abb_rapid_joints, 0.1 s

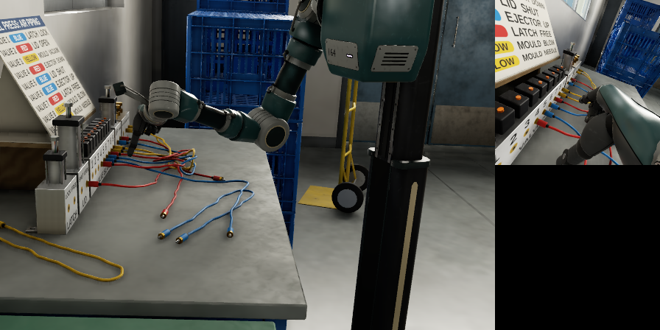R joints 16 10 -14 99 -50 -112 103, 503 -313 127, 28 -39 -88, -29 -91 31, 70, tips 15 -12 123, 15 102 125, 6 44 74, -9 40 66, -21 39 60. Torso joints 762. Base. Camera 776 1119 492, -37 -89 -28, -93 37 5
MoveAbsJ [15.5,10.0,-14.1,98.9,-49.8,-111.6,103.1], vmax, fine, tool0;
g_MoveTo 69.6;
Set_thumb [15.0,-11.9,123.0];
Set_index [15.4,101.9,125.0];
Set_middle [6.5,43.6,74.2];
Set_ring [-9.5,39.8,65.7];
Set_little [-21.0,39.4,59.5];
Set_torso [761.8];
Set_base [0.0,0.0,0.0];

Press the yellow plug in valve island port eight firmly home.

MoveAbsJ [14.5,11.0,-11.9,100.2,-47.8,-110.1,103.1], vmax, fine, tool0;
g_MoveTo 64.4;
Set_thumb [15.0,-4.9,124.0];
Set_index [15.4,99.9,125.0];
Set_middle [6.5,43.6,74.3];
Set_ring [-9.6,40.5,65.5];
Set_little [-21.5,39.5,58.9];
Set_base [0.1,-0.1,0.0];
